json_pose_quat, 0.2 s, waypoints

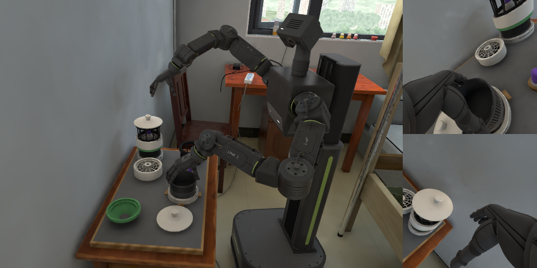R 601 -149 284, 0 0 -100, 100 0 0, 81, tips 13 -10 103, 18 89 104, 3 90 105, -11 90 102, -24 88 86. L 528 231 96, -1 -5 -100, -100 9 0, 81, tips 13 13 102, 18 -92 103, 3 -92 105, -11 -88 102, -24 -82 89. Base. Camera 572 1109 742, -11 -88 -46, -99 10 3
{"right": {"position": [0.601, -0.149, 0.284], "rotation": [0.001, -0.707, -0.707, 0.001], "gripper": 0.081, "thumb": [0.013, -0.010, 0.103], "index": [0.018, 0.089, 0.104], "middle": [0.003, 0.090, 0.105], "ring": [-0.011, 0.090, 0.102], "little": [-0.024, 0.088, 0.086]}, "left": {"position": [0.528, 0.231, 0.096], "rotation": [0.020, 0.675, -0.737, 0.019], "gripper": 0.081, "thumb": [0.013, 0.013, 0.102], "index": [0.018, -0.092, 0.103], "middle": [0.003, -0.092, 0.105], "ring": [-0.011, -0.088, 0.102], "little": [-0.024, -0.082, 0.089]}, "base": [0.000, 0.000, 0.000]}

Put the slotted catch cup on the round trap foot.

{"right": {"position": [0.601, -0.149, 0.283]}, "left": {"position": [0.528, 0.231, 0.078], "rotation": [0.017, 0.675, -0.737, 0.019], "gripper": 0.078, "thumb": [0.009, -0.005, 0.104], "index": [0.017, -0.073, 0.108], "middle": [0.003, -0.080, 0.107], "ring": [-0.009, -0.080, 0.103]}}
